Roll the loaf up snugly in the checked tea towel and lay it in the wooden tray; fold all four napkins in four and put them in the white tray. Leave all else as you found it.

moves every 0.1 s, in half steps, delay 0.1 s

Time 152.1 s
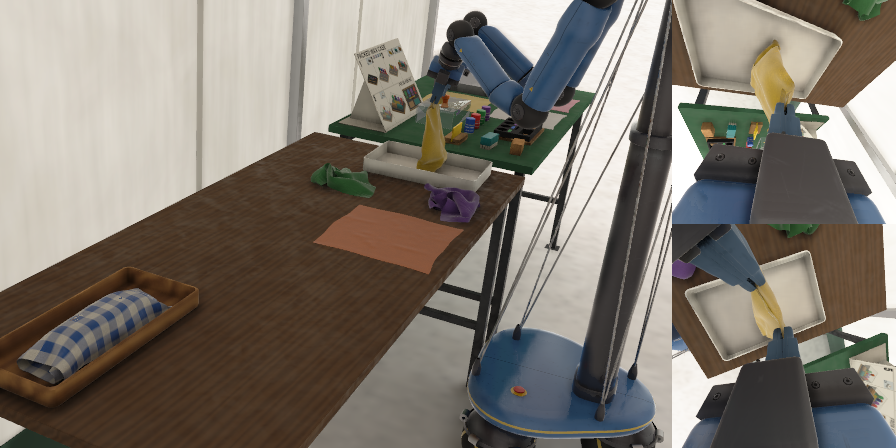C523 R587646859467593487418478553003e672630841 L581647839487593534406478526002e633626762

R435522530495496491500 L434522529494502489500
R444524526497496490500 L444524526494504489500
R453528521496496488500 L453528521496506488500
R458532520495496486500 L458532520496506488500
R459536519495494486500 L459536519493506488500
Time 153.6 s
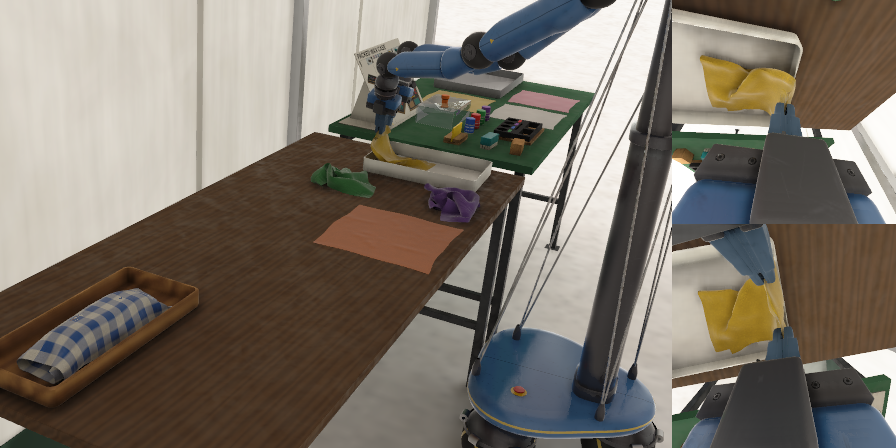C523 R554678873478596482410487541003e640609855 L547678854499596529410486541002e602594784

R500498500
hold
hold
hold
hold
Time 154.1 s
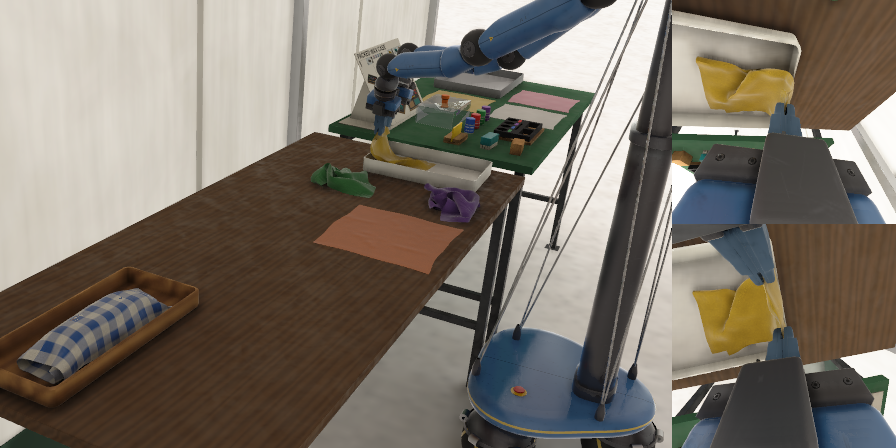C523 R554678873477596482410486541003e640609854 L547678854498596529410486540002e602594784

hold
R500500500
hold
hold
hold
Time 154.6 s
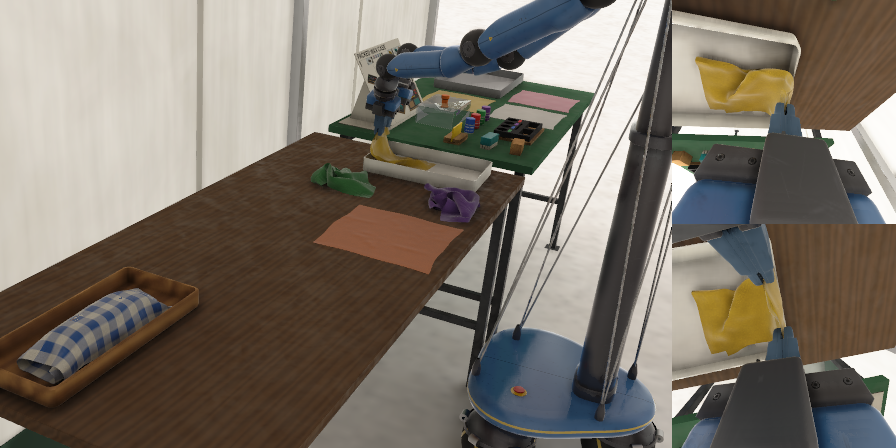C523 R553678873477596482410486541003e640609855 L547678854498596529410486540002e602594784

R509472495497502492500 L509472495498498494500
R521444491493504485500 L521444491495496486500
R529434488492504483500 L530436487492496483500
R533440484493504485500 L533440484492496483500
R537444482497504492500 L538444483495496491500
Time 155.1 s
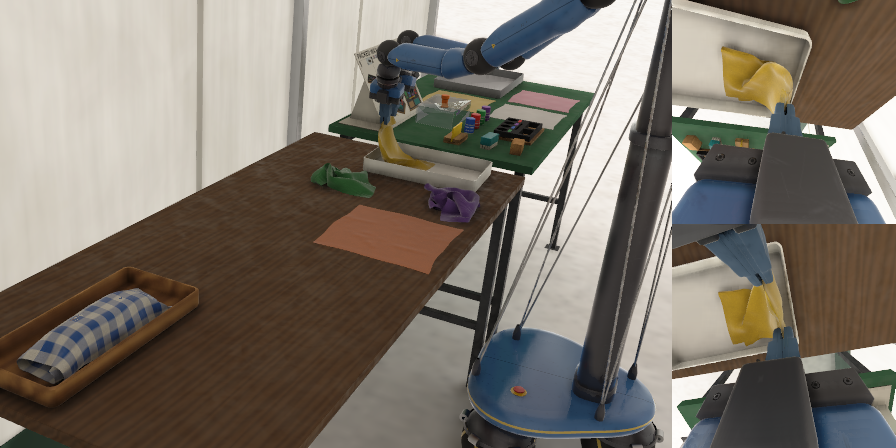C523 R559666871487597478410498544003e641610854 L553666851508597525408498538002e605600781

R541448481500504500500 L541450481500496500500
R548452478500504503500 L548454478502496503500
R552456475500504503500 L552456475501496502500
R535474483 L535474483
R511492494500500500500
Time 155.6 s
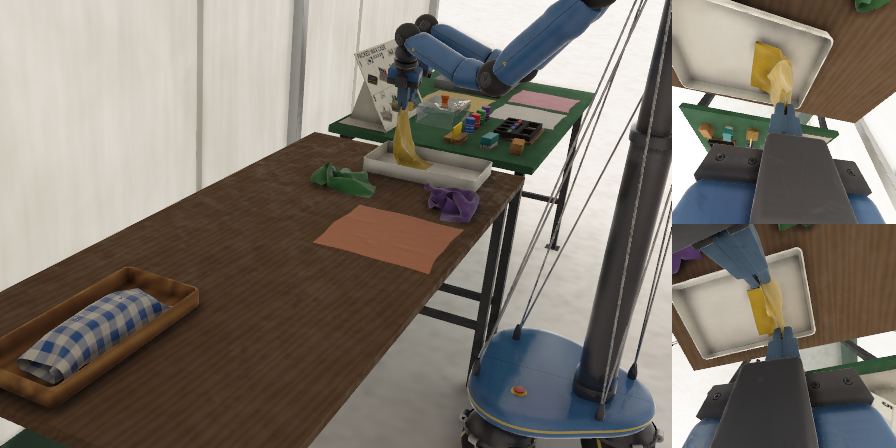C523 R571654866485597479412496547003e651618850 L564654846506596526406496535002e615612774

R498502501 L500502500500500500500
hold
hold
hold
hold
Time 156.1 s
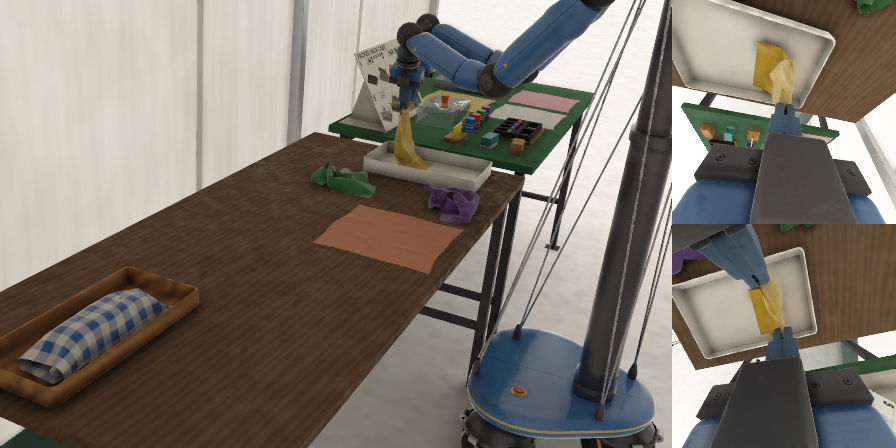C523 R570654866485597479412497547003e651618850 L564654846506596526406496535002e616613774

hold
hold
hold
hold
R500498500 L500498500
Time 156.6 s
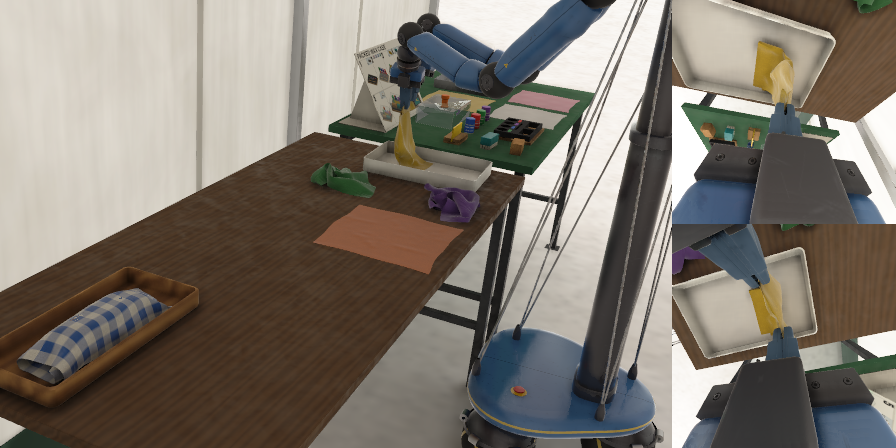C523 R570654866485597479412497547003e651618850 L564654846506596526406496535002e616613774

R502486499e500488500 L500488500e498488501
R502470499e500472500 L502470499e500470500
R500456500e500460500 L502456499e500460500
R502452499e500458500 L502452499e498458501
R502454499e500460500 L500454500e498458501
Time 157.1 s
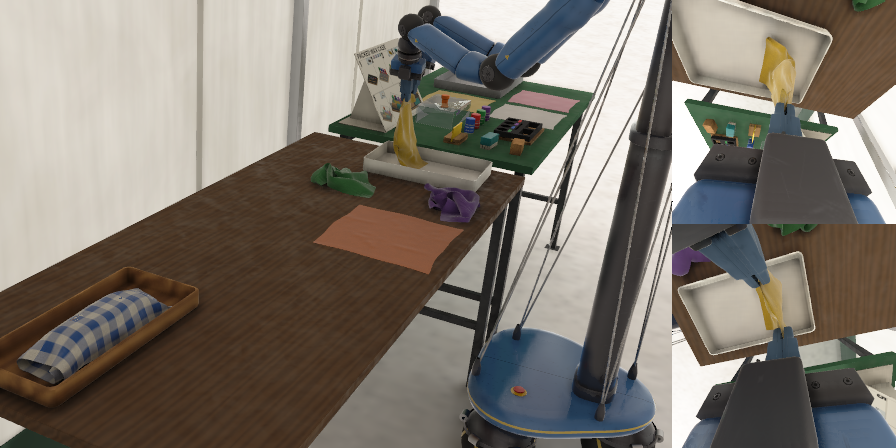C523 R570645866485597479412497547003e651611850 L564645846506596526406496535002e615605774

R500464500e502462499 L500464500e500460500
R500480500e502472499 L500480500e502472499
hold
hold
hold
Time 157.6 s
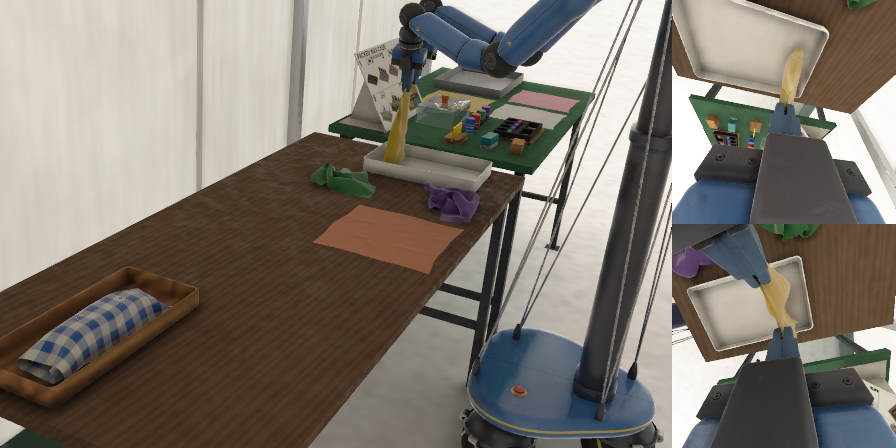C523 R571641866485597479412497547003e651605850 L564641846506596526406496535002e615599774

hold
R500498500
hold
hold
hold
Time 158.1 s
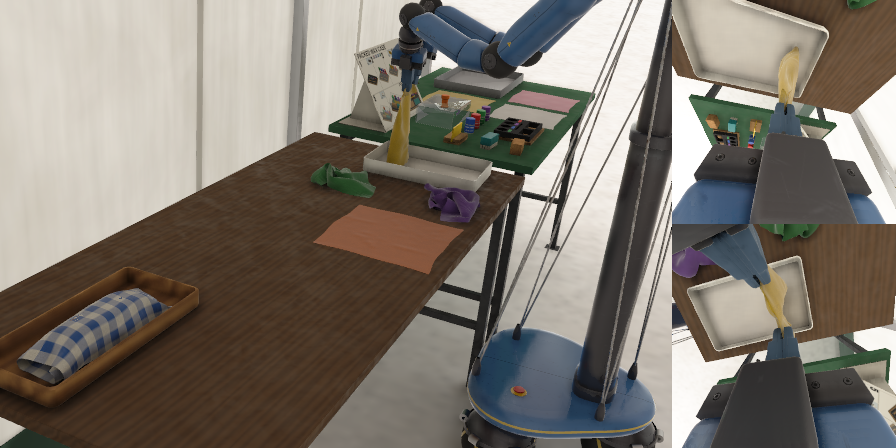C523 R570641866485597479412497547003e651605850 L564641846506596526406496535002e615599774

hold
hold
hold
hold
hold
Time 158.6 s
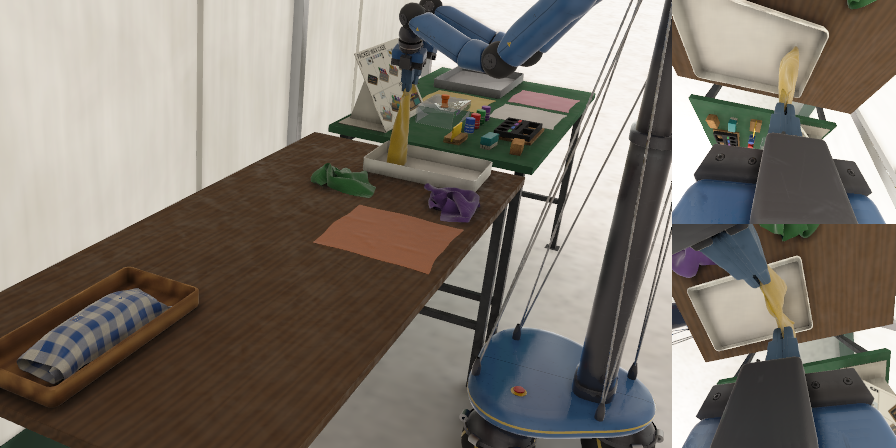C523 R570641866485597479412497547003e651605850 L564641846506596526406496535002e615599774

hold
hold
R519478492506500511500 L521478491505498509500
R541458484509500521500 L542458483509498521500
R556458477510500525500 L554458476511500524500
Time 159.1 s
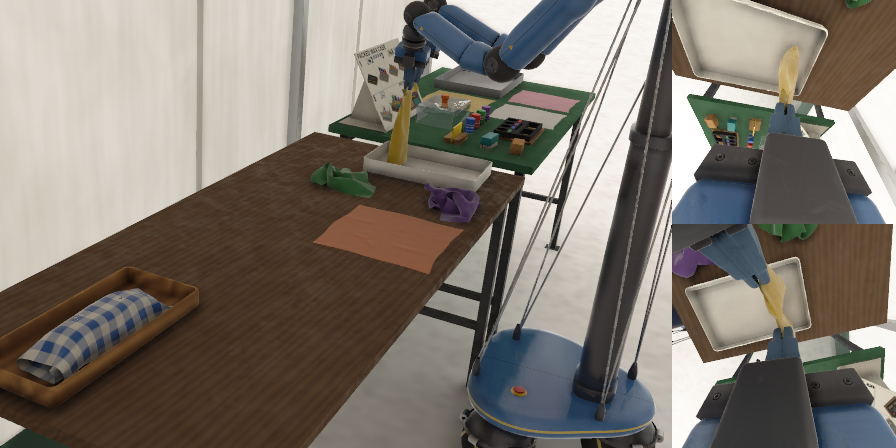C523 R574636865477596482412488547003e657609847 L568636845498596529407488534002e621604771

R562466475511500524500 L559466475510500523500
R563480474508500517500 L560482473507500515500
R562494475 L562494472503500508500
R562502472501500502500 L564500471
R564502471501500502500 L565502470500500503500
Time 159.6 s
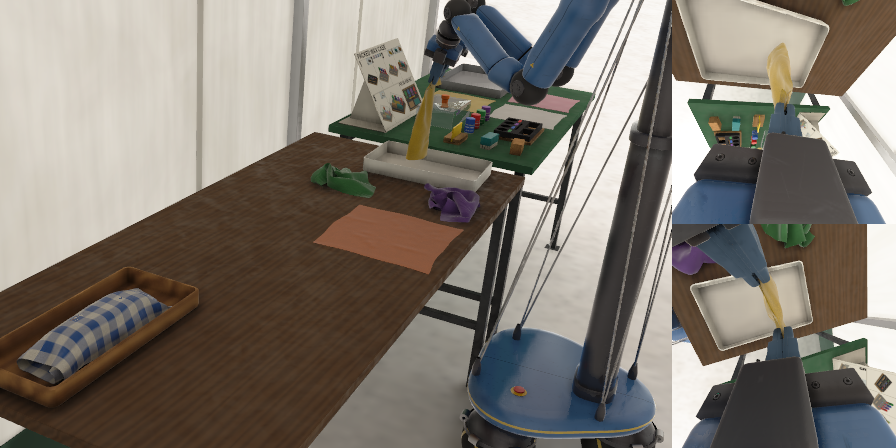C523 R592631857465593488415474546003e677617840 L586632837486593535409474533002e636614759

R570500469501500502500 L570500469
R577498466501500504500 L574498465502500503500
R580498463 L579498462502500503500
R582498462501500502500 L582498462500500503500
R582500462501500502500 L582500462500500503500
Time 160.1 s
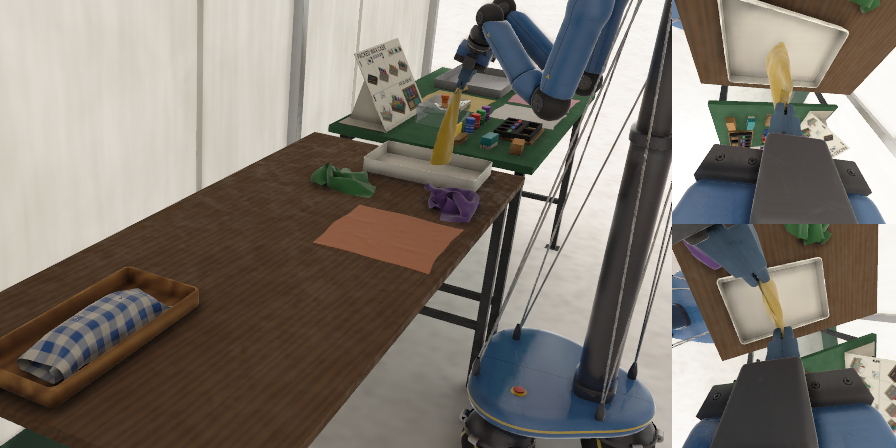C523 R613631848462592489416470546003e698620831 L607631828483592536410471532002e648619746

R576502464501500502500 L576500464
R546500477501500502500 L546500477501500502500
L514500492
R498502501
hold
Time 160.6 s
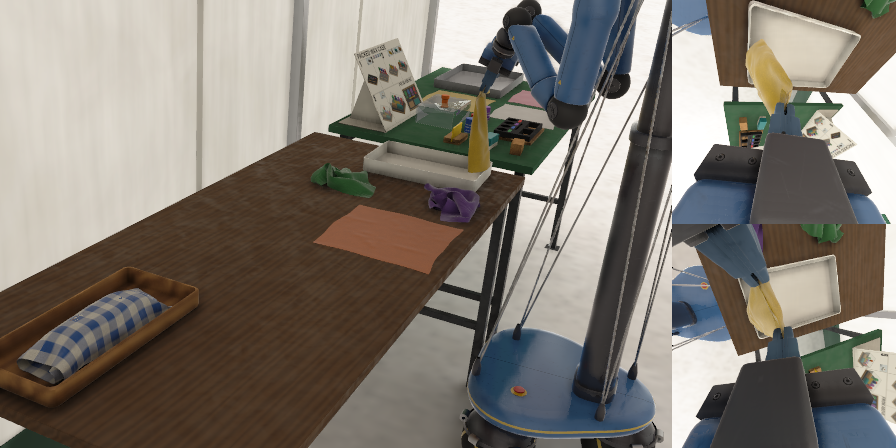C523 R623631842460591490417469545003e711619827 L617631822482591537410469532002e654620738

hold
L500500500
R504498499
hold
hold
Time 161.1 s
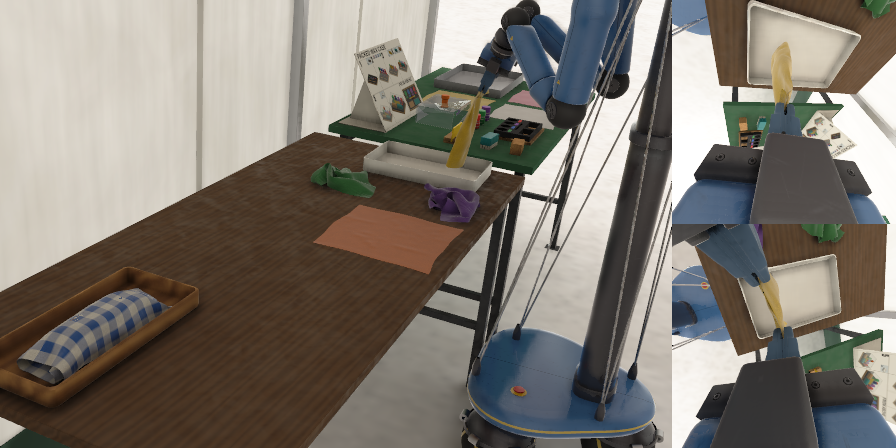C523 R623631843461591489416469545003e711619827 L617631823482591537410469532002e653620738

hold
hold
hold
hold
hold
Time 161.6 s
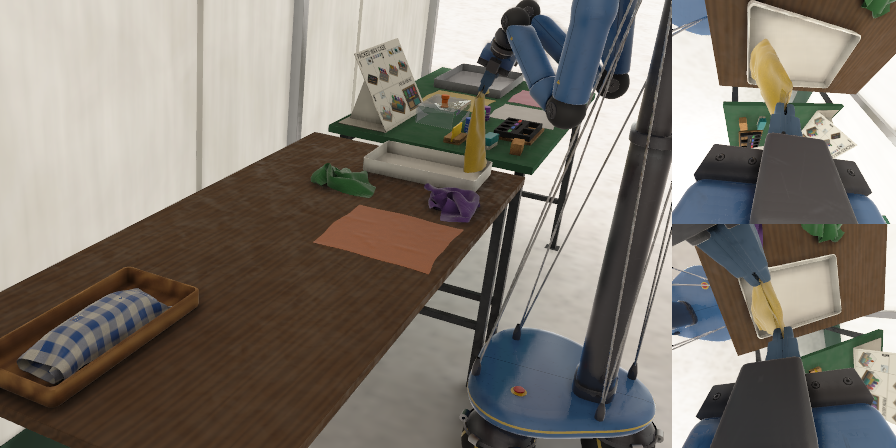C523 R623631843461591489416469545003e711619827 L617632823482591537410469532002e653620738

hold
B493500500
B478500500
B464500500
B459500499
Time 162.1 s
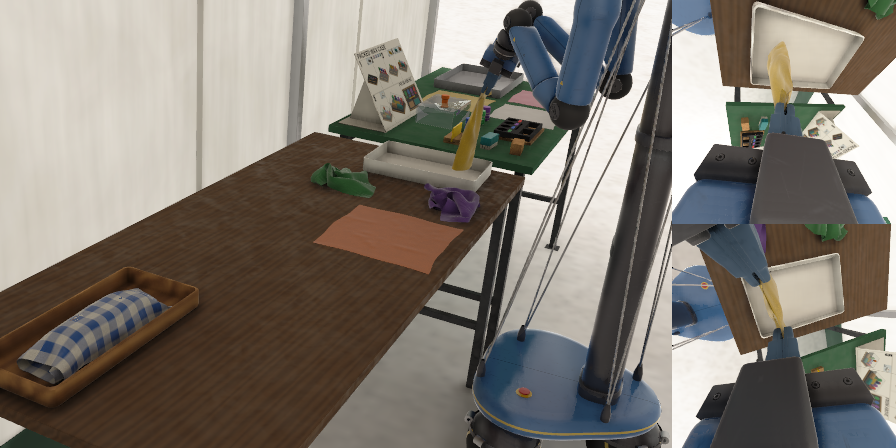C523 R629632840461592489416470546003e719619824 L622632820483592536410470532002e661620735

B464500499
B478500500
hold
hold
hold
